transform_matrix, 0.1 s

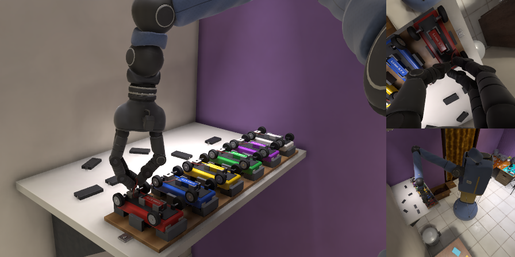R 456 -566 895, 8 12 -99, 96 27 11, 0, tips 0 -10 175, 15 14 178, -15 1 175. Base. Camera 356 109 1231, -4 -95 -31, -100 3 3
matrix: -0.283 0.955 0.083 0.456 0.955 0.273 0.116 -0.566 0.089 0.112 -0.990 0.895; gripper: 0.000; thumb: 0.000 -0.010 0.175; index: 0.015 0.014 0.178; middle: -0.015 0.001 0.175
base: 0.000 0.000 0.000

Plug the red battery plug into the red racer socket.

matrix: -0.283 0.955 0.083 0.457 0.955 0.273 0.116 -0.565 0.088 0.112 -0.990 0.893; thumb: 0.000 0.011 0.165; index: 0.015 -0.013 0.165; middle: -0.015 -0.010 0.168
